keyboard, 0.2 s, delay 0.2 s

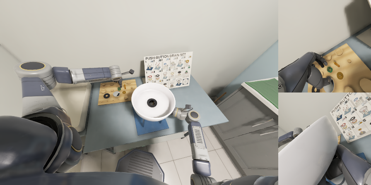R 80 522 286, -97 14 -20, -21 0 98, 13, tips 15 28 124, 15 67 125, 7 46 63, -10 43 56, -22 42 51. L -152 546 518, 1 100 -1, 30 -1 -95, 38, tips 15 -20 124, 24 -73 125, 6 -73 125, -10 -40 66, -21 -39 59. Base. Head 13 52. Camera 660, 0 79 62, 100 0 0

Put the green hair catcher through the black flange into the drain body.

R> x13 L> a9 f20 w8 q7 x1
